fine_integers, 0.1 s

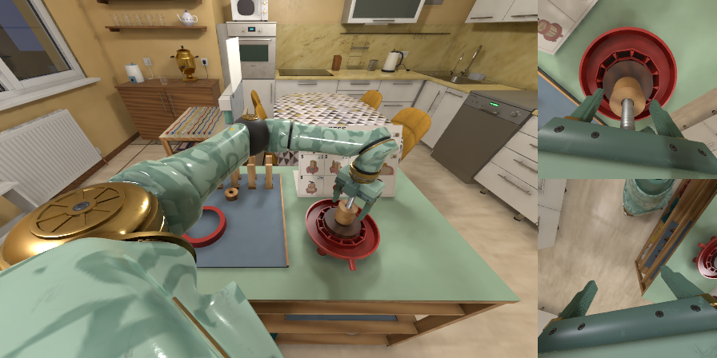R 390 -271 378, 0 0 -100, 0 100 0, 110. L 553 188 148, 0 1 -100, -5 -100 -1, 80. Base. Head 50 40. Camera 132 65 566, 49 59 -64, 76 -64 0
39008,-27092,37818,18,-31394,-8,11000,55304,18837,14807,-31341,765,56,7966,0,0,0,8705,6976

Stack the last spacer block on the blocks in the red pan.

38978,-27097,37827,17,-31397,-11,11000,54971,19412,18228,-31345,490,68,7967,5,-3,0,8700,6977
